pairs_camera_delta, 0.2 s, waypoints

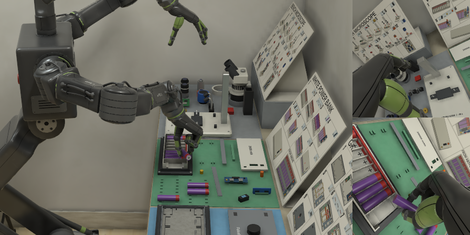R 28 109 1854, -14 95 28, 91 1 41, 5, tips 15 32 124, 16 60 125, 7 45 63, -10 43 56, -22 42 51. L 38 -261 2028, -1 90 43, -98 7 -16, 96, tips 15 12 123, 21 -106 124, 4 -106 125, -13 -107 122, -28 -104 102. Base. Camera 1743, 1 -90 -43

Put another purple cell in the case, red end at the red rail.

R: position x=-7 y=-10 z=+22 rotation rx=-1.0 ry=-15.4 rz=-6.1 grip=-5 thumb thumb_x=+1 thumb_y=+12 thumb_z=-4 index index_x=+1 index_y=-12 index_z=-3 middle middle_x=+0 middle_y=+0 middle_z=+0 ring ring_x=+0 ring_y=+0 ring_z=+0 little little_x=+1 little_y=-1 little_z=+1 | L: position x=+0 y=+0 z=+0 rotation rx=+0.0 ry=+0.0 rz=-0.1 | base forward=+0 left=+0 turn_left=+0.0
